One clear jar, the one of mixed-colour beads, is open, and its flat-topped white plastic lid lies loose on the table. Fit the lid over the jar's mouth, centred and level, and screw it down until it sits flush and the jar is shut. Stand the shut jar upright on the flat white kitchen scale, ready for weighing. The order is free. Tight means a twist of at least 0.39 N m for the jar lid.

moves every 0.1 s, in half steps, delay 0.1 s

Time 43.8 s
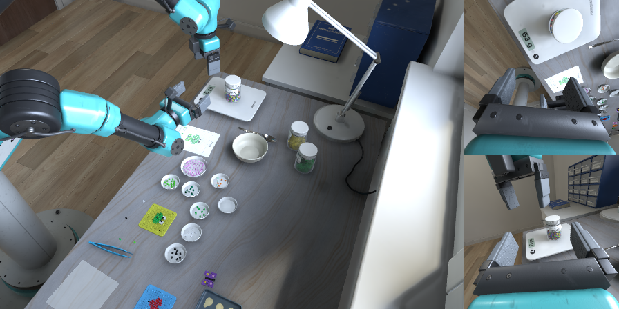C550 R474685470560489579580500440094 L481676493501600500548500412085

hold
L500500500
hold
hold
hold
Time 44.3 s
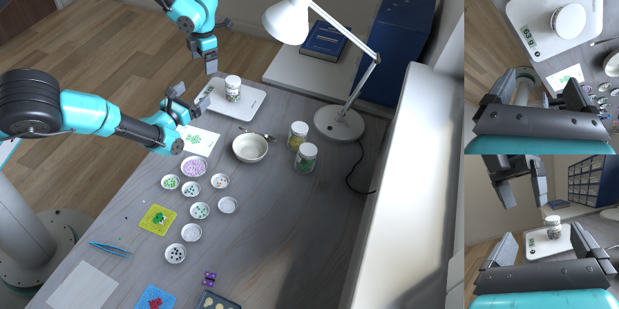C550 R474685470560489579580500440094 L481676493500600500548500412085

hold
hold
hold
hold
hold
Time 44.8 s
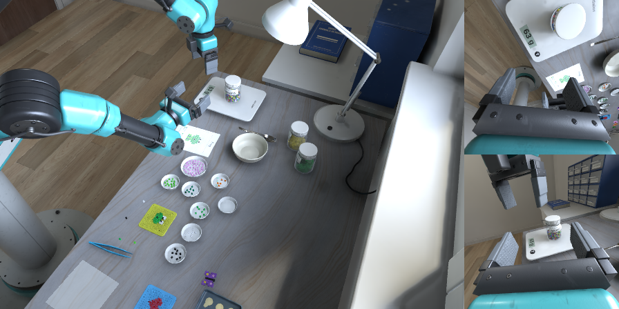C550 R474685470560489579580500440094 L481676493500600500548500412085

done
